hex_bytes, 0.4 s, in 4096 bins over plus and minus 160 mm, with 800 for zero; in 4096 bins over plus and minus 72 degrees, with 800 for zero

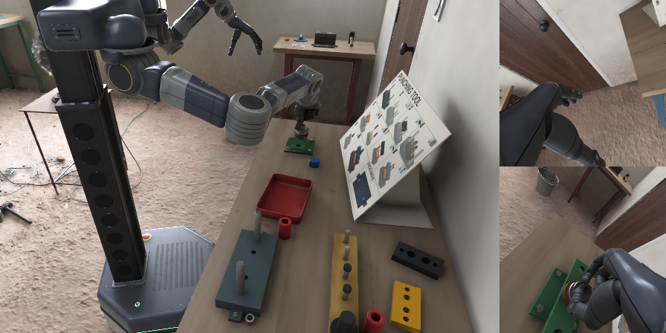R 177 532 1037, 0 100 0, 25 0 97, 4, tips 24 33 106, 18 60 108, 7 44 64, -10 41 57, -22 41 52. L -18 373 1384, 0 100 0, -99 0 -16, 96, tips 15 12 123, 21 -106 124, 4 -106 125, -13 -107 122, -28 -104 102. Base. Camera 1425, 0 55 83, 100 0 0

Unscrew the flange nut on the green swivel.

80D8127E98007FC378FFF80B78A8467E187385080080D7F47F48127F67FC80D7F38058027FE8008008000008008008008008008008008008008008008008008008007FC7FF7FF
